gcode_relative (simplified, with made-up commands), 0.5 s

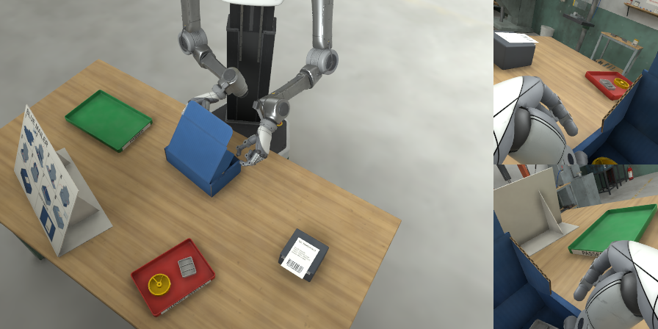R 543 -181 890, 81 -12 -57, -15 -99 0, 11, tips 17 32 122, 18 70 124, 7 47 79, -11 44 71. L 686 3 891, 30 -76 -58, -93 -37 0, 11, tips 17 -32 122, 18 -70 124, 7 -47 80, -11 -44 71. Base. Camera 1558 46 2052, -59 -1 -81, -7 100 4

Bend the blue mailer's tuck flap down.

T1 G91 G1 X-9.2 Y3.1 Z2.0 A0.0 B0.0 C0.0 S10.5
T1 M100 (middle) 0.1 -0.2 1.0
T2 G91 G1 X-4.4 Y9.5 Z1.5 A0.0 B0.0 C0.0 S10.7
T2 M100 (ring) 0.0 0.1 1.1
